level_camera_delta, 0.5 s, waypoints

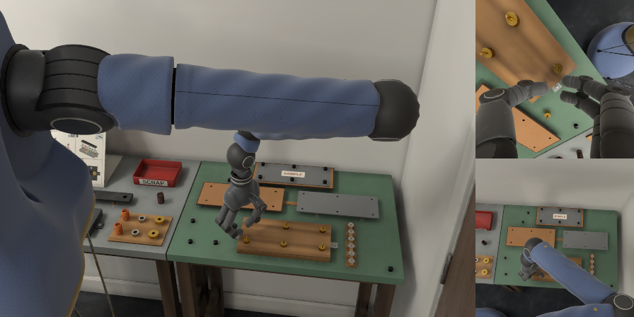R -14 1036 1117, 0 100 2, -82 1 -57, 20, tips 0 -22 159, 15 20 160, -15 21 160. Base. Camera 1909, -2 57 82, 100 3 0

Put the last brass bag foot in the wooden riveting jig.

R450504593499508500501t500500500i500500500m500500500 B500500500
